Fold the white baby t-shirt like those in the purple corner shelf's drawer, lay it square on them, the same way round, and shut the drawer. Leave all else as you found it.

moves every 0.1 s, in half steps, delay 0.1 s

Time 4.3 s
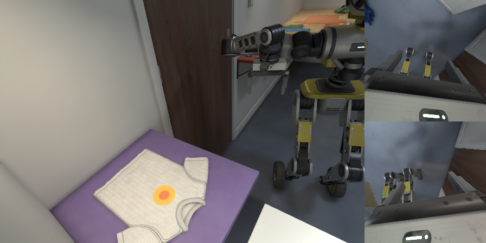C535 R572602426500600500405500530110e551572490 L648598373500600500404500530110e720549372

hold
B500500495
B500500483
B500500467
R498500501 L498500501 B500500451
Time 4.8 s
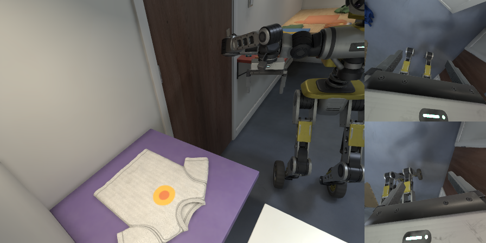C535 R571602431500600500406500534110e552572497 L644598375500600500406500534110e715549370

B500500440
R500500503 L498500501 B500500433
L498500501 B500500431
B500500433
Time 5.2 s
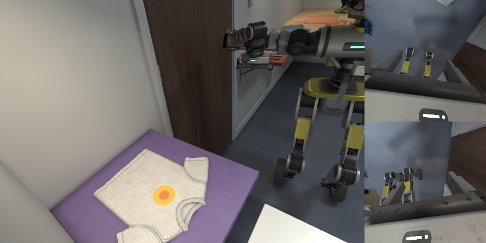C535 R566602450500600500413500549110e558572514 L628598383500600500413500549110e701549366

B500500440
B500500451
B500500465
B500500482
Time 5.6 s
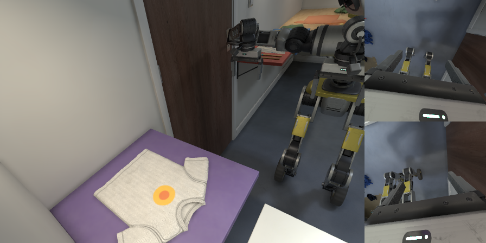C535 R564602470500600500423500563110e568572536 L614598393500600500423500563110e682549364

R500500497 L500500497 B502500491
L502500496 B507500486
B515500472
L498500501 B522499458
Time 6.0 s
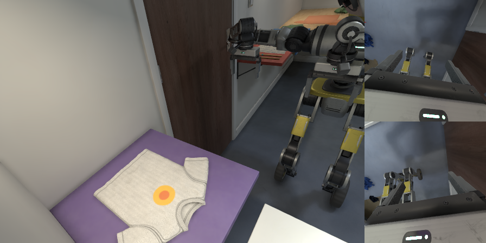C535 R563602474500600500426500567110e571572540 L610598394500600500426500567110e676549363

B528498446
R498500501 L498500501 B533498436
B537498429
R498500501 L498502501 B538498426
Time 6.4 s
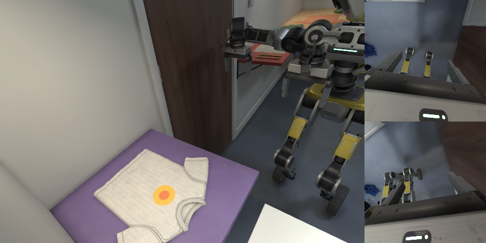C535 R556602486500600500440500580110e577572551 L586598399500600500440500580110e643549356

B538497426
B537497428
B534498433
B530499440
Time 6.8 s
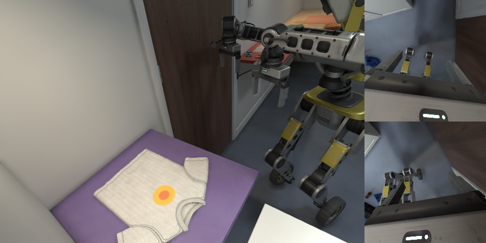C535 R551602502500600500459500591110e585572560 L562598411500600500459500591110e608549356

L502498499 B525499451
R502500499 B519499464
B511499478
hold
